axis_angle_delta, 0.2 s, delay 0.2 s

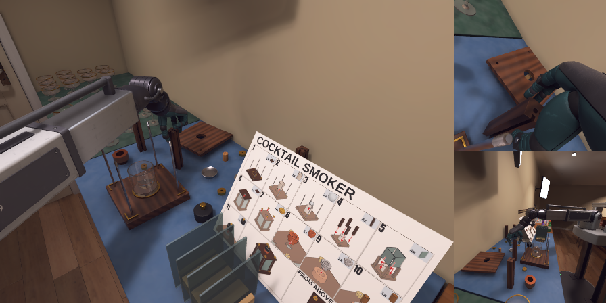R 763 271 1005, 0 0 -100, 95 31 0, 48, tips 15 16 122, 24 79 123, 6 79 122, -9 31 78, -18 32 70. Base. Camera 267 -362 1457, 65 52 -56, 61 -79 -2

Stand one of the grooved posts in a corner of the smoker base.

gripper: 3.6; thumb: 0.0 0.6 0.0; index: 0.0 -0.9 0.0; middle: 0.0 -0.7 0.0; ring: 0.0 0.0 -0.1; little: 0.0 0.0 0.1
base: 0.0 0.0 0.0
